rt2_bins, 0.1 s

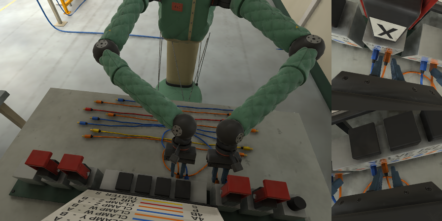R 1041 72 67, 50 0 -86, 1 -100 0, 24. L 1037 230 67, 50 2 -87, 5 -100 0, 24. Base. Camera 1254 54 764, -59 -8 -81, -15 99 1

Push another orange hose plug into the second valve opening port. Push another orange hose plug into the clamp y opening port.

0 123 117 133 128 128 118 200 122 131 133 128 128 139 200 128 128 128
